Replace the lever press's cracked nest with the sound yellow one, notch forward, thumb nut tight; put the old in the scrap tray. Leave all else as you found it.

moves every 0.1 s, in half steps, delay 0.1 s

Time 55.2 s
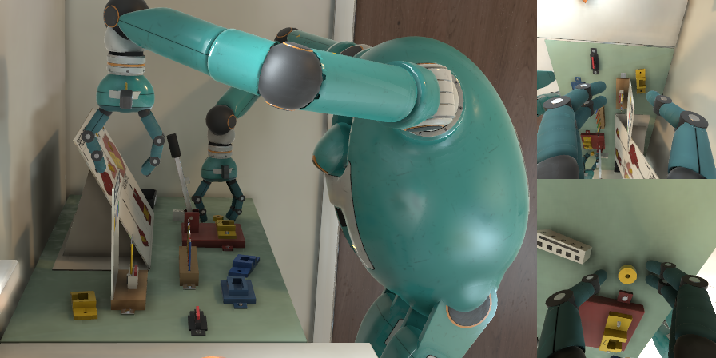C513 R475636739500600500590500544054t500464646i512534646m488535647e516536786 L447574577500600500401500487056t500537645i512464646m488464646e511531540

R504444481500504500500
R506444461500512500500
R513464432500520498500
R518488408500526498500
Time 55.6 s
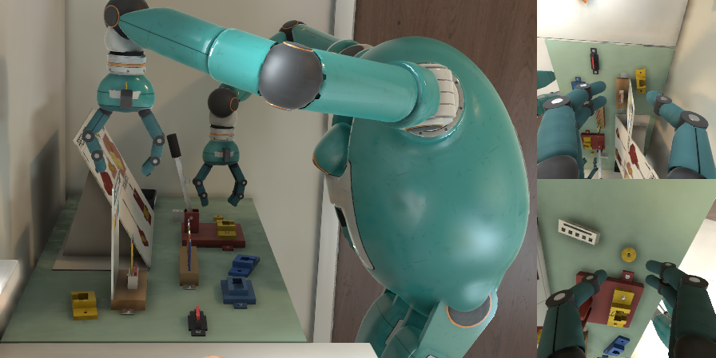C513 R477625731500600500593500536054t500464646i512534646m488535647e516533785 L447574577500600500401500487056t500537645i512464646m488464646e511531540

R518498406502528500500
R515500414502526500500
R514506426500522500500e444528464
R512514440500518500500e452522467
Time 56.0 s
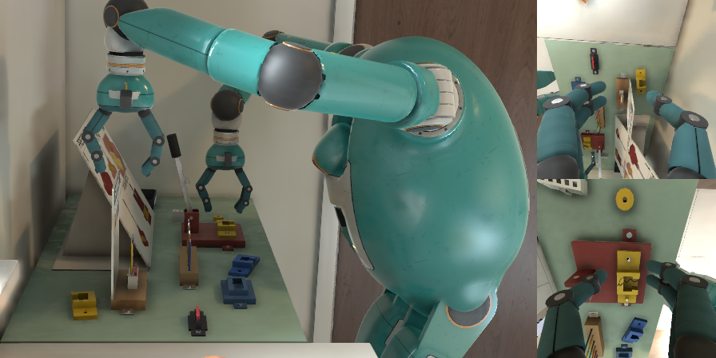C513 R480625712500600500598500517054t500464646i512534646m488535647e503540778 L447574577500600500401500487056t500537645i512464646m488464646e511531540

R508528465500510500500e469526477
R503536488
R502536500
R500526500
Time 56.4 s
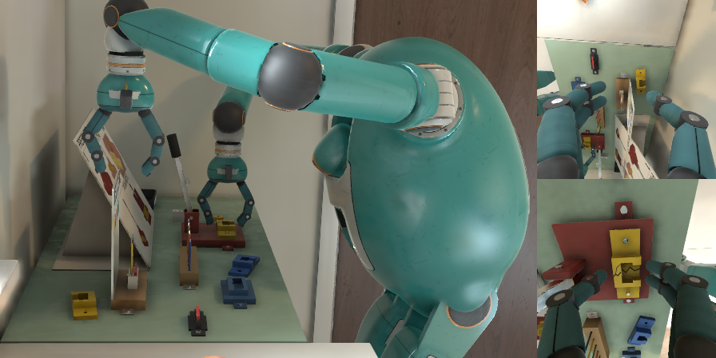C513 R481632707500600501599500513054t500464646i512534646m488535647e498545774 L447574577500600500401500487056t500537645i512464646m488464646e511531540

R500514500
hold
hold
Rt500504500i500496500m500495500
Rt500505500i500495500
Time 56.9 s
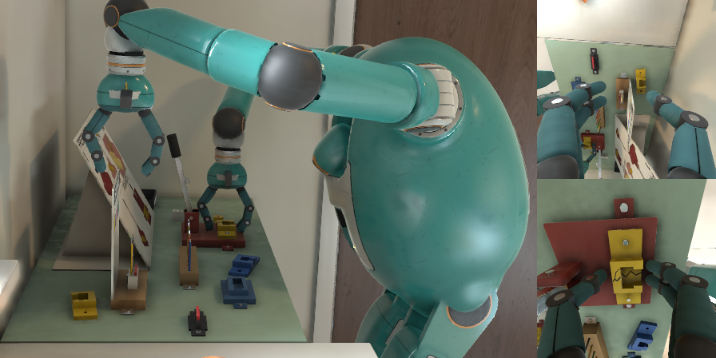C513 R481634707500600500599500513052t500464646i512534646m488534647e498546774 L447574577500600500401500487056t500537645i512464646m488464646e511531540

Rt500505500m500494500
Rt500505500i500495500m500494500
Rt500505500i500495500m500494500
Rt500506500i500495500m500494500
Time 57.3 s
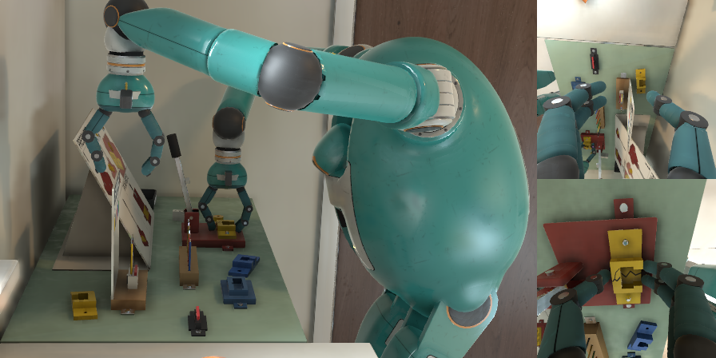C513 R481634707500600500599500513040t500471646i512528646m488527647e498546774 L447574577500600500401500487056t500537645i512464646m488464646e511531540

Rt500506500i500495500m500499500
Rt500504499i500498500m500496499
Rt500511496i500492498m500490497
Rt500518493i500486496m500484495
Rt500519493i500485495m500483495
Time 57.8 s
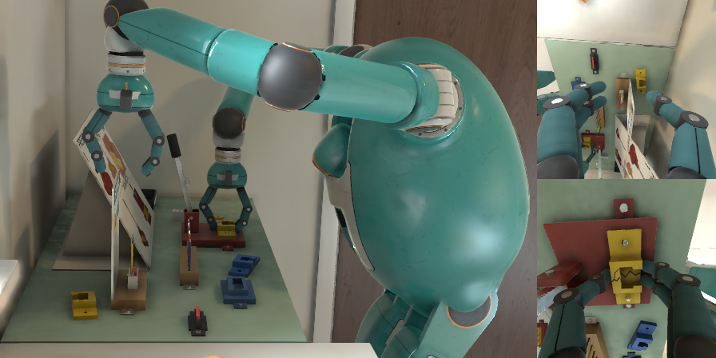C513 R481634707500600500599500513035t500474645i512526647m488526647e498546774 L447574577500600500401500487056t500537645i512464646m488464646e511531540

R500496500t500519493i500484495m500483495
R500488500
R500480500
R500474500
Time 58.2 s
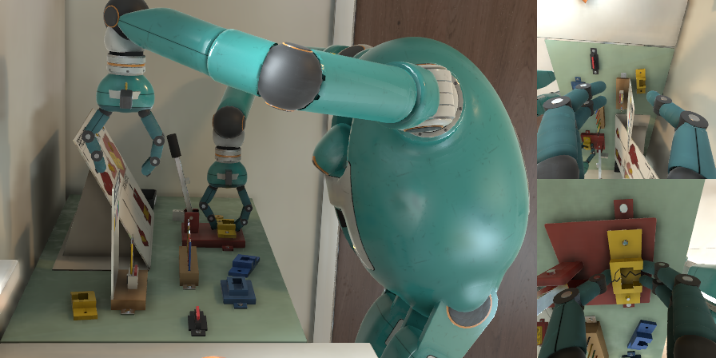C513 R481632707500600500599500513034t500475645i512526646m488526647e498545774 L447574577500600500401500487056t500537645i512464646m488464646e511531540

R498472498
R500474498
R500484500
hold
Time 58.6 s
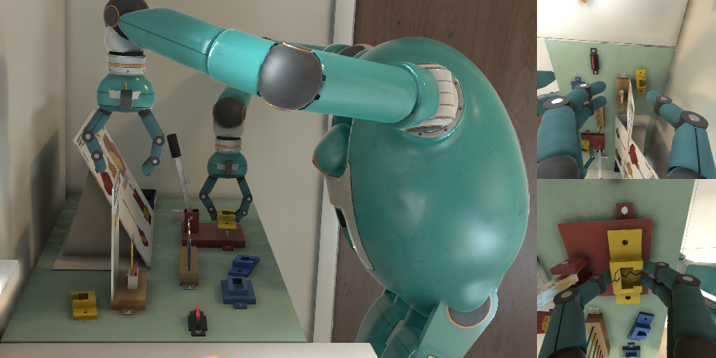C513 R481626707500600500599500513034t500475645i512526646m488526647e499542775 L447574577500600500401500487056t500537645i512464646m488464646e511531540

hold
hold
R498498516500510500500 L492506497502536502500
R494496535500518500500 L485512496504572502500
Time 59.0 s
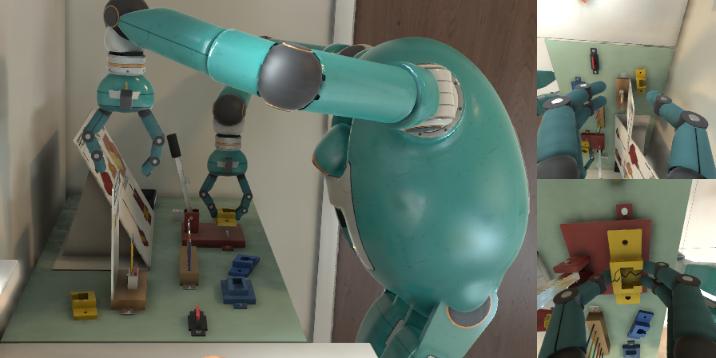C513 R481626708500600500599500510034t500475645i512526646m488526647e500542776 L447575577499600501400499497056t500537645i512464646m488464646e510531540

R487494546500524500500 L483514494504584504500
R482492554498528500500 L481514494503586506500
R474492563500534500500 L481516494503586506500
R467494570500540500500 L483516494503586506500
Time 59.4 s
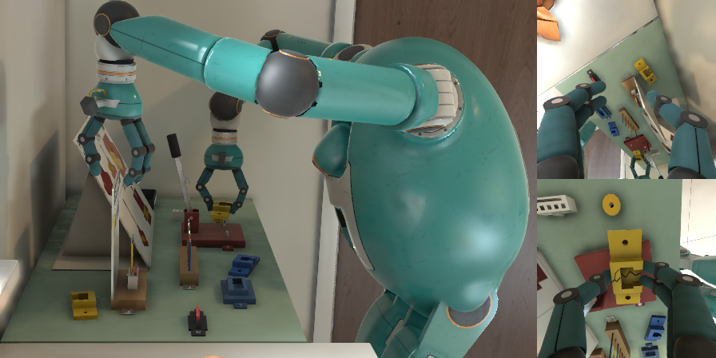C513 R477625720500600500599500489034t500475645i512526646m488526647e509537782 L443578576499600505419496558056t500537645i512464646m488464646e509534540

R457494571500544500500 L483518494503586508500
R451494570500546500500 L481518496503586510500
R447494568502548500500 L481520496503586510500
R443494566502548500500 L481522494503586510500
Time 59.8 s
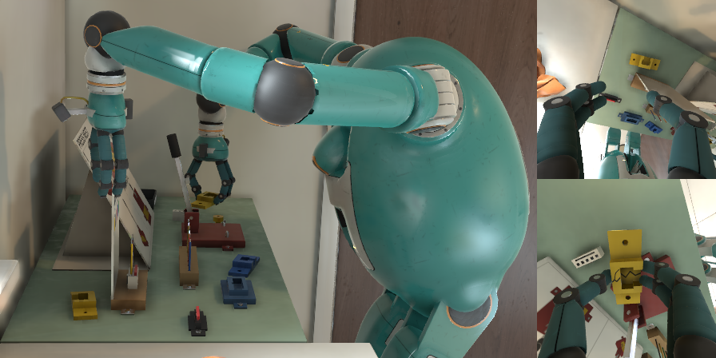C513 R467623735500600500590500456034t500475645i512526646m488526647e514534785 L439582575497600509471491595056t500537645i512464646m488464646e508537541

R440496563500548502500 L483526494501586510500
R438498559500548502500 L483528496501586512500
R435498555502546500500 L484532500501586514500
R433498553502546500500e472506485 L484540500501586514500
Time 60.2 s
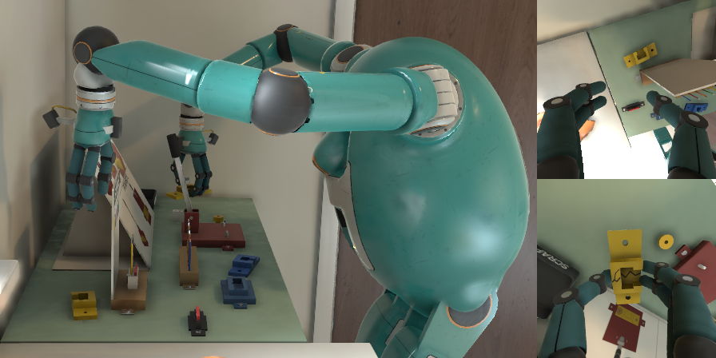C513 R453623748501600500568500427034t500475645i512526646m488526647e512535784 L435588574496599513535489593056t500537645i512464646m488464646e507541542

R433498549500544502500e472508485 L484556502501584514500
R434496545500542502500 L486570505499580514500
R440500543502540500500 L491590511499566512500
R444496538502536502500 L496594517499548510500
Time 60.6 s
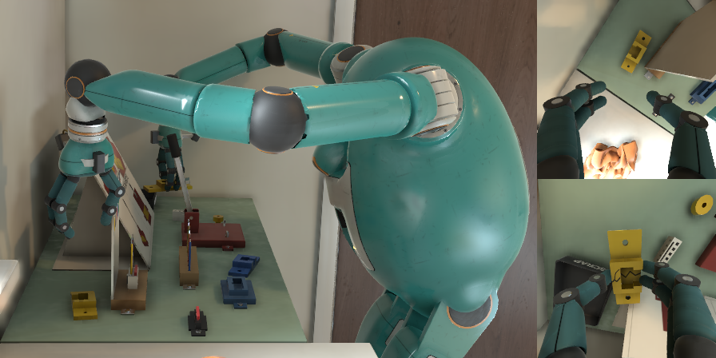C513 R439622759501600500541500409034t500475645i512526646m488526647e506538780 L432603575495599516581494558056t500537645i512464646m488464646e506549543

R449500534502532502500 L500596516499536506500
R453500529500530502500 L500584516499530506500
R458500525500526502500 L499572514501526506500
R464498522502522500500 L499562510500522504500
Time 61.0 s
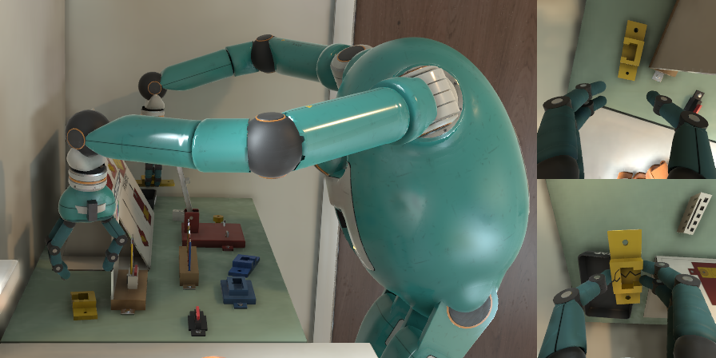C513 R428622765500600500519500402034t500475645i512526646m488526647e500542775 L432622579495598517593498537056t500537645i512464646m488464646e506558545

R470498517502518500500 L499548508498516504500
R473500515500514502500 L499536508498512504500
R485500510500508502500 L500520504500506502500
hold
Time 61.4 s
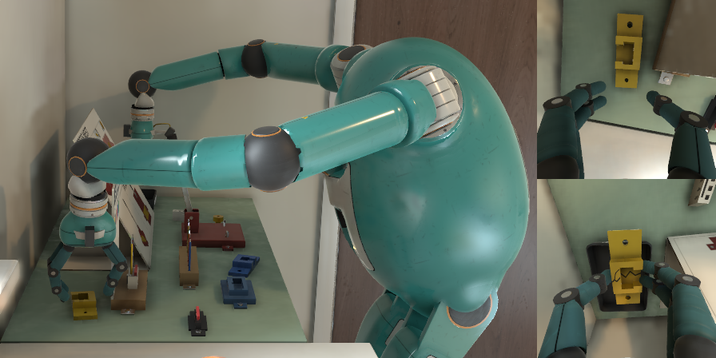C513 R423622768500600500508500400034t500475645i512526646m488526647e496545772 L432630580495598517596500528056t500537645i512464646m488464646e506562547

hold
hold
R484508504500502500500
R465514508500504500500
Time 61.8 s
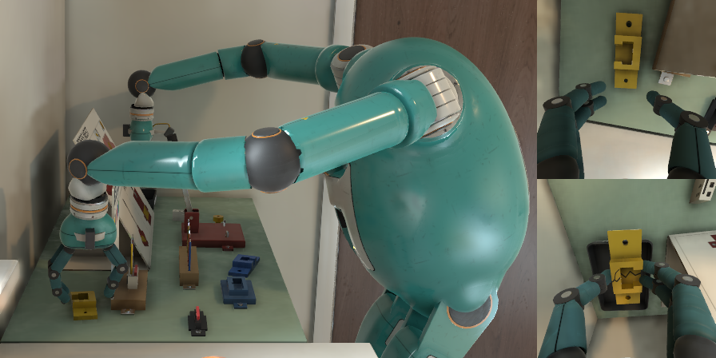C513 R422623769500600500507500400034t500475645i512526646m488526647e494546771 L432630580495598517596500528056t500537645i512464646m488464646e506562547

R455522509500504500500
R457530511500504500500
R473538507502504500500
R488540503
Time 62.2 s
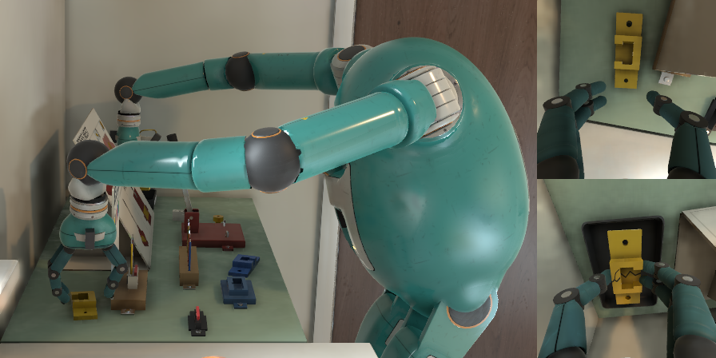C513 R414629770501600499504499400034t500475645i512526646m488526647e485554759 L432630580495598517596500528056t500537645i512464646m488464646e506562547

R496534502
R498528500
hold
R500504500
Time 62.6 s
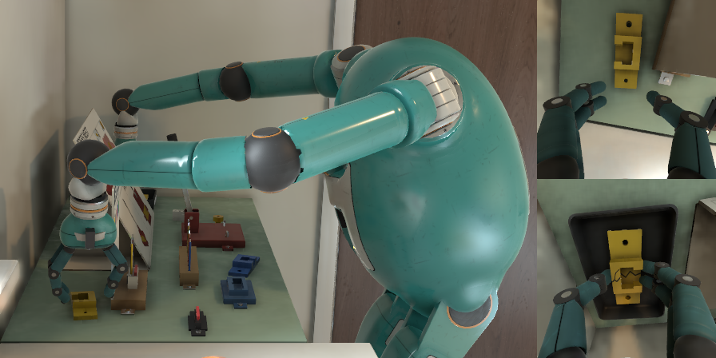C513 R413636770500600500504500400034t500475645i512526646m488526647e484558756 L432630580495598517596500528056t500537645i512464646m488464646e506562547

hold
hold
R500502500
R500504500
R500508500
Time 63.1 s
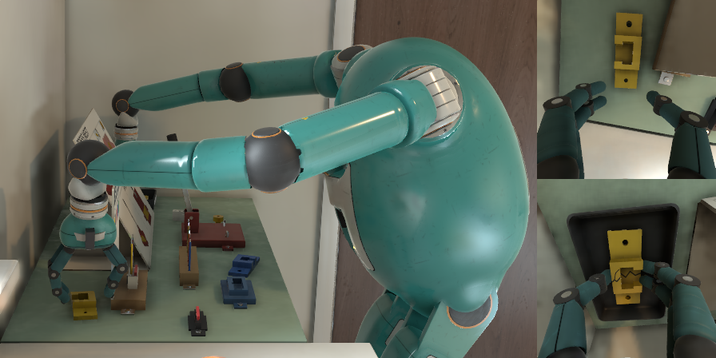C513 R413636770500600500504500400034t500475645i512526646m488526647e484558756 L432630580495598517596500528056t500537645i512464646m488464646e506562547

R500510500
R500510500
R500510500
R500510500
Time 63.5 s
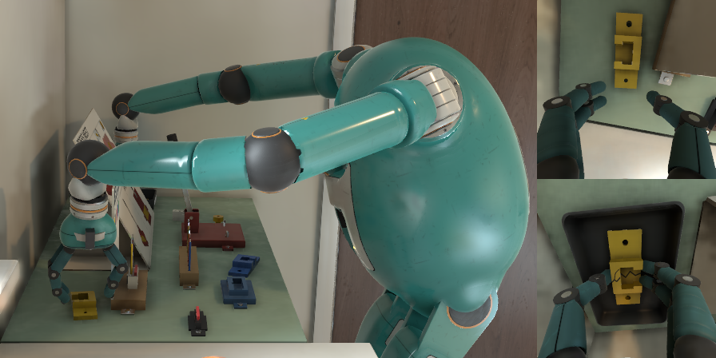C513 R413638770500600500504500400034t500474645i512526646m488525646e484559754 L432630580495598517596500528056t500537645i512464646m488464646e506562547

R500500500
hold
hold
hold
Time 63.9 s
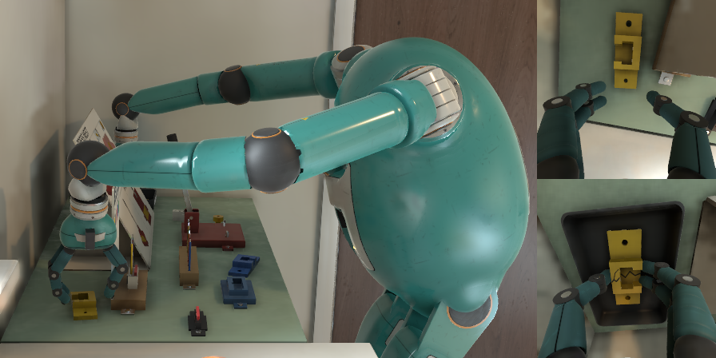C513 R413638770500600500504500400034t500474645i512526646m488525646e484559755 L432630580495598517596500528056t500537645i512464646m488464646e506563547

hold
hold
Rt500515496i500487497m500487497 L497510508
Rt500506499i500495499m500495499 L494522517
R500500500t500499500i500501500m500501500 L494528519
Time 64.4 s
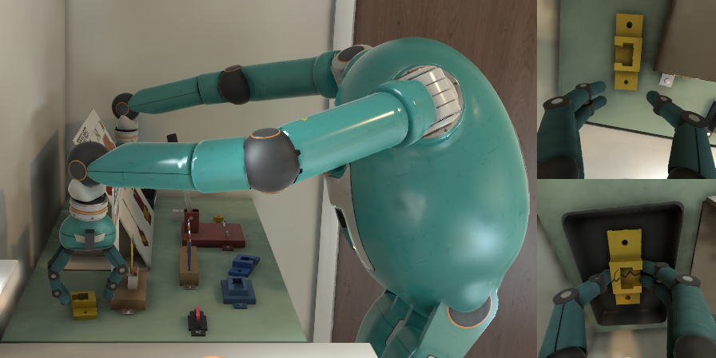C513 R413638770500600500504500400035t500473645i512526646m488525647e484559754 L431632582495598517596500528056t500537645i512464646m488464646e505564549

R500494500t500498500i500502500m500502500 L495528513
R500472500t500498500i500503500m500503500 L497524508
R502450498500496500500 L498520504
R519452490498482500500
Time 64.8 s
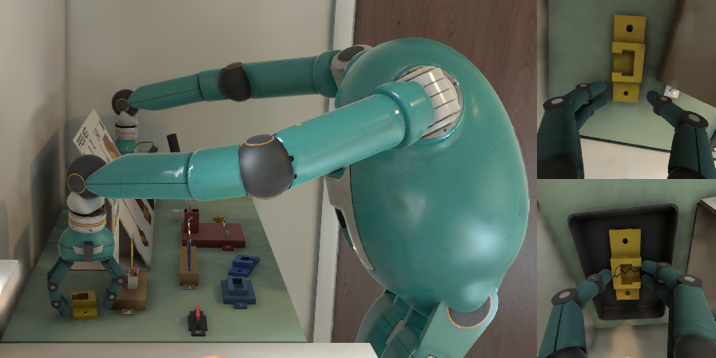C513 R413632770500600500505500400040t500471646i512529646m488528647e485556758 L431638584495598517596500528056t500537645i512464646m488464646e504566551

R540466482498468500500t500499500m500501500
R554476476500456500500 L500500502
R569488465500442498500t500499500
R582498455498428498500e556464554
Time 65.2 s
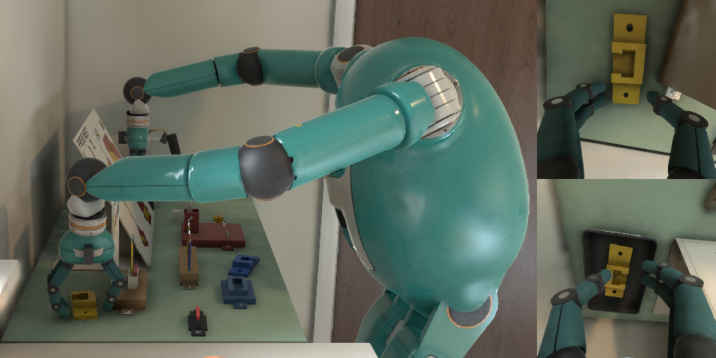C513 R424626765500600501537501407042t500470646i512529646m488529647e496547773 L431638584495598518596500528056t500537645i512464646m488464646e504567551

R591502452498420498500e557462548
R599500449498414498500
R605502447498408498500
R605502445498408498500
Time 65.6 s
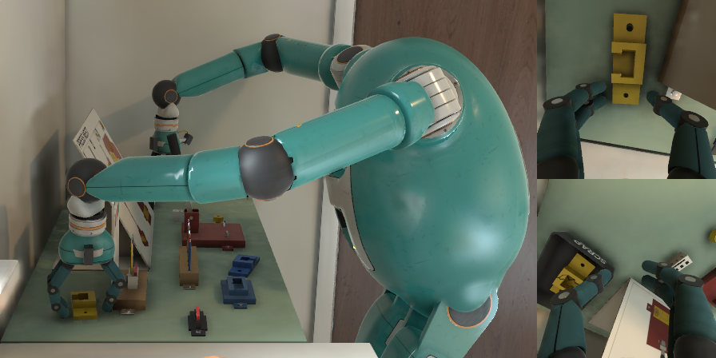C513 R445626754499600500586501448042t500470646i512529646m488529647e509539782 L431638584495598518596500528056t500537645i512464646m488464646e504567551

R599502447500412498500
R591500452500418498500
R582500457498428498500
R571502464498438498500
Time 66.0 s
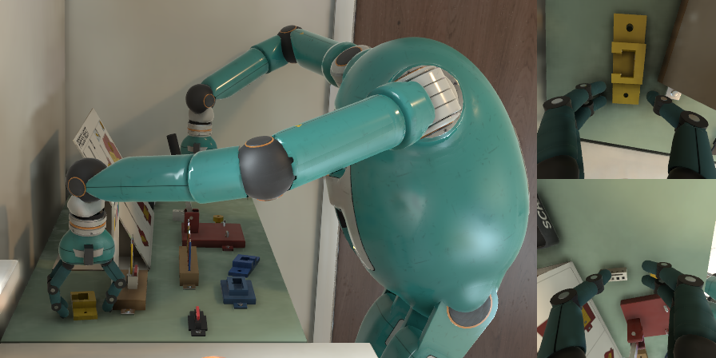C513 R466626744499600501600501508042t500470646i512529646m488529647e518534787 L431638584495598518596500528056t500537645i512464646m488464646e504567551

R555504472500450498500
R542508477500464498500
R523506488500480498500
R508502495
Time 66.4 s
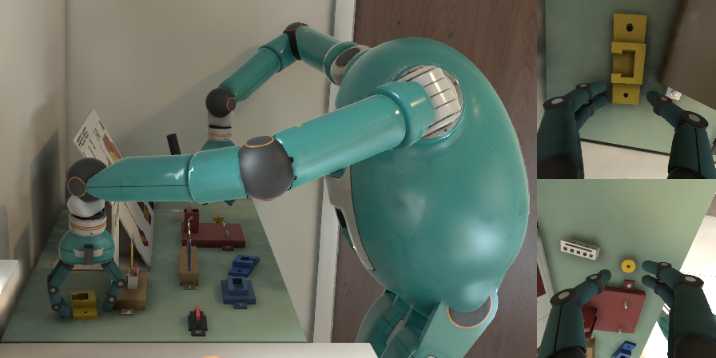C513 R475627739500600501593500536042t500470646i512529646m488529647e520533787 L431638584495598517596500528056t500537645i512464646m488464646e504567551

hold
R500500500
Lt500498500i500502500m500502500
L500502500t500497500
L500506500t500486498i500510499m500510499
L500510500t500499500i500501500m500501500
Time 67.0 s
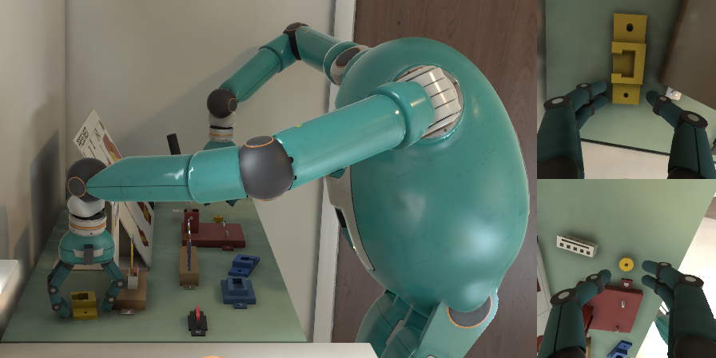C513 R475627739500600500593500536042t500470646i512529646m488529647e520533787 L431638584495598517596500528052t500535645i512466646m488466646e504567552

L500510500t500488497i500510498m500510498
L500500500t500504501i500499501m500499501
Lm500498502
Lm500496502
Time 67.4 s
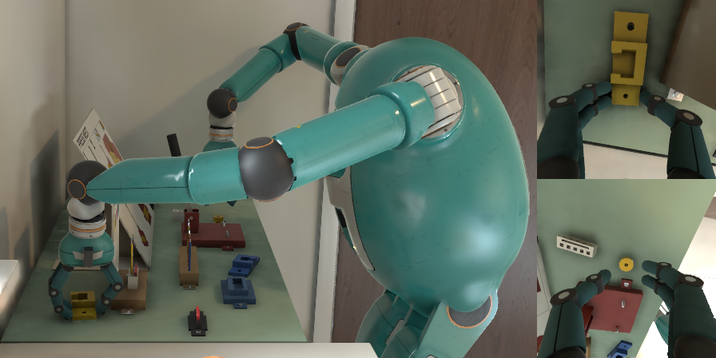C513 R475627739500600500593500536042t500470646i512529646m488529647e520533787 L430639584495598517596500528040t500528645i512471646m488471646e504567552

Lm500496501
Lm500496501
hold
Lt500495500i500505500m500503501
L502502500m500505500
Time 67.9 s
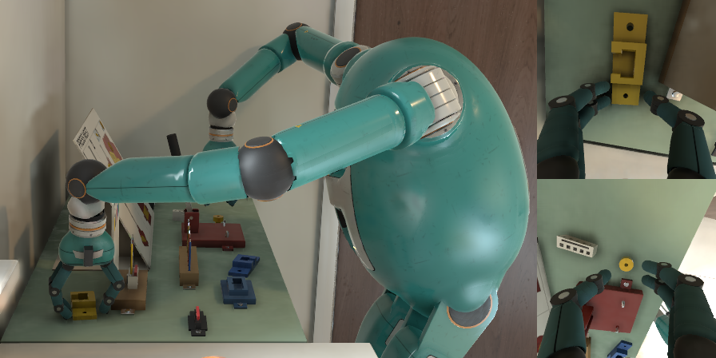C513 R475627739500600500593500536042t500470646i512529646m488529647e520533787 L430639584495598517596500528045t500531646i512470647m488470647e504567552

Lt500495500i500505500m500505500
Lt500495500i500505500m500506500
Lt500495500i500505500m500506500
Lt500499500i500505500m500501500
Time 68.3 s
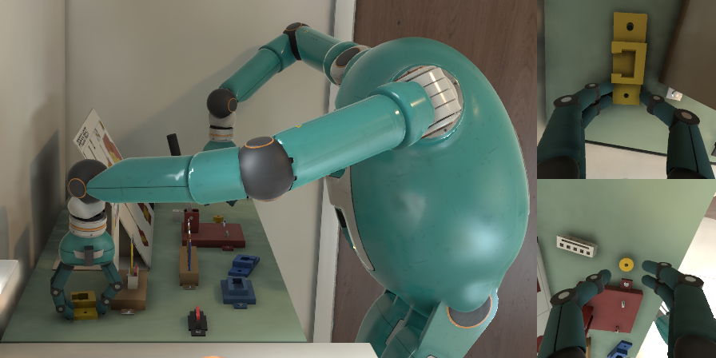C513 R475627739500600500593500536042t500470646i512529646m488529647e520533787 L431639584494598517596501528034t500526646i512476647m488473647e504567551

Lt500498499i500501499m500502499
Lt500495499i500503499m500505499
Lt500492498i500504499m500506499
L501502494t500493498m500506499
L501502488
L501502476
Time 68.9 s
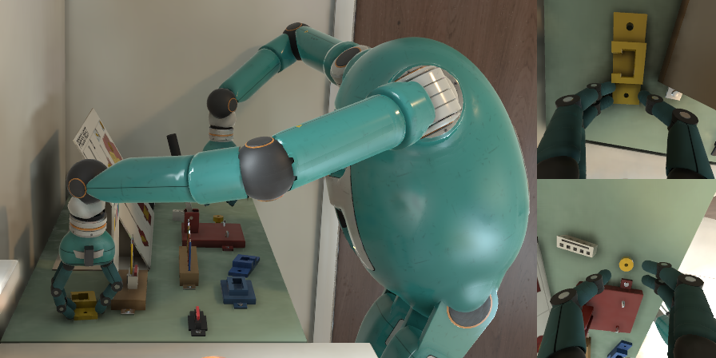C513 R475627739500600500593500536042t500470646i512529646m488529647e520533787 L431639584495598517596500528031t500524645i512478646m488474647e504567551

L502502466m500506498
L503502455
L503502449
L503502451
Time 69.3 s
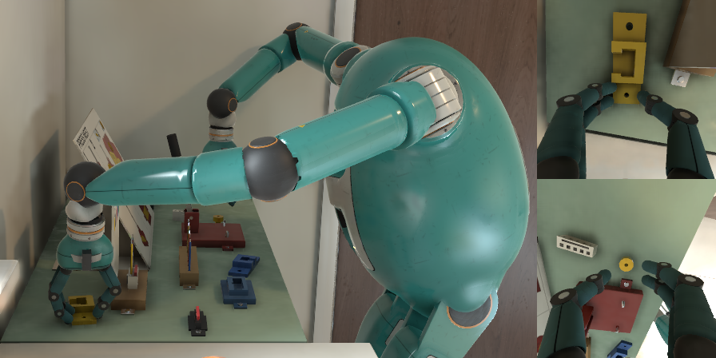C513 R475627739500600500593500536042t500470646i512529646m488529647e520533787 L431639576495598518596500528029t500523645i512479646m488475646e506566548

L503502455
L502502462
L501502472
L501504486
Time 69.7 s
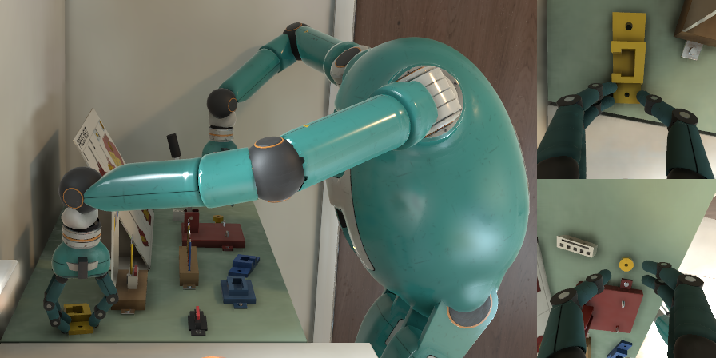C513 R475627739500600500593500536042t500470646i512529646m488529647e520533787 L432638567495598518596500528027t500522644i512479646m488476646e507566546

L501504494t500498500i500502499m500503500
Lt500497500i500503499m500503500
Lt500496500i500504499m500504500
L500500500t500496499
Lm500504499
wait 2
